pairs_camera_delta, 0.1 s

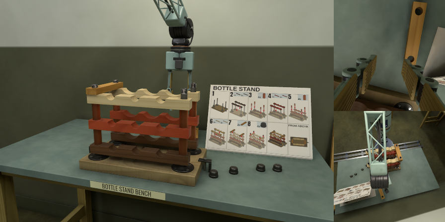R 56 -26 1170, -2 98 21, 99 5 -15, 55. Base. Camera 412, 0 -97 -23

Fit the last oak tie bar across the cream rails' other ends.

position x=+34 y=+29 z=+33 rotation rx=+1.2 ry=-0.3 rz=-1.0 | base forward=+0 left=+0 turn_left=+0.0
